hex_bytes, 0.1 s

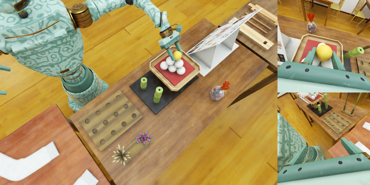R -591 616 314, 73 68 12, 19 -2 -98, 110. L 211 724 524, 49 64 -59, -76 -1 -65, 49. Base. Camera 945, 0 92 38, 100 0 0

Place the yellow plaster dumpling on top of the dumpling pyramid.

8008008008008008000007FB80480480080080094B800800800
